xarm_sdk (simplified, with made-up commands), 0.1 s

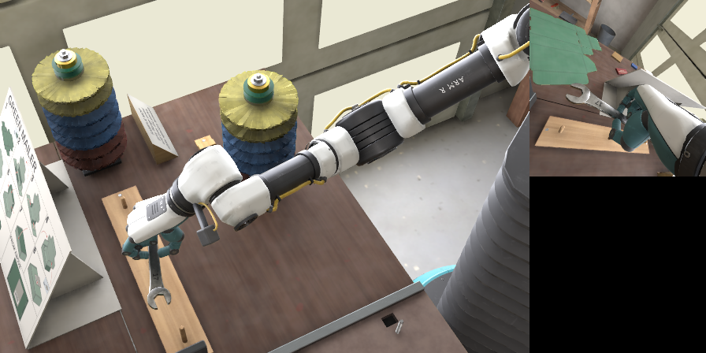R 561 -595 207, 9 -2 -100, 69 -72 7, 4, tips 18 33 106, 18 60 108, 7 45 63, -10 43 56, -22 42 51. Base. Camera 940 -106 1242, -49 -33 -81, -56 83 0
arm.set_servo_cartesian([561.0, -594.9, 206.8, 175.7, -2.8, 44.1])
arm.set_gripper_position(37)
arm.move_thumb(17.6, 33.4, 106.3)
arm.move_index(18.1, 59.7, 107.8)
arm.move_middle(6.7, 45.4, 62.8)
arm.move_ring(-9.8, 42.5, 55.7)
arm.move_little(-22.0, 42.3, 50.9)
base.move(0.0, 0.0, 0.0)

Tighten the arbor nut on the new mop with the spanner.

arm.set_servo_cartesian([574.5, -592.6, 240.5, 175.8, -2.8, 54.1])
arm.set_gripper_position(0)
arm.move_thumb(20.0, 51.0, 96.5)
arm.move_index(21.9, 42.0, 97.1)
arm.move_middle(6.7, 45.5, 62.8)
arm.move_ring(-9.9, 42.0, 56.2)
arm.move_little(-21.7, 42.3, 50.8)
base.move(0.1, 0.2, 0.0)
